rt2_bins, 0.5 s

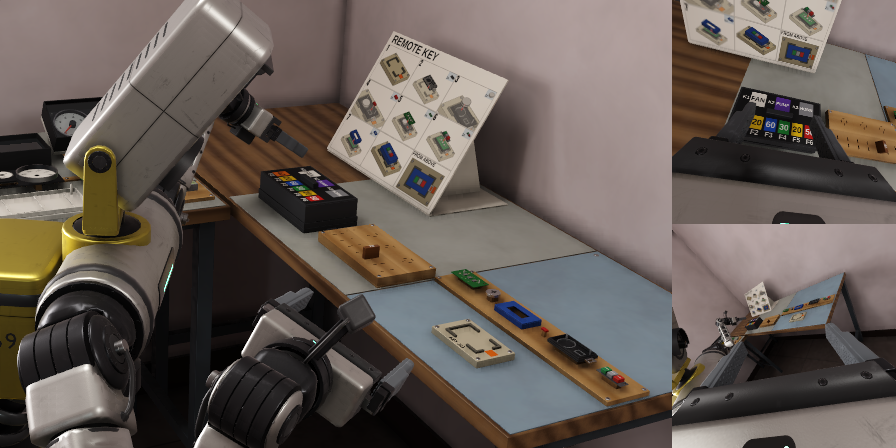R 327 -263 288, 38 91 -15, 83 -41 -37, 110. L 229 766 144, 71 40 -58, 49 -87 0, 76. Base. Camera 284 -1225 792, 2 93 -37, 100 1 7

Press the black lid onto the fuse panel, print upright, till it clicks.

0 128 128 128 128 128 128 0 125 126 133 128 128 128 79 128 128 128
